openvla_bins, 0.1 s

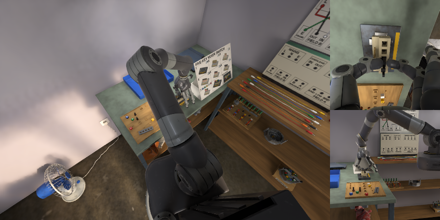R 121 -104 1000, 3 61 79, 63 60 -49, 7, tips 0 -16 157, 30 101 174, 0 13 159, -30 94 177. Camera 829, 0 -57 -82

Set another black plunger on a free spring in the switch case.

128 128 128 128 128 128 14 128 128 128 128 135 124 128 128 128 128 135 124
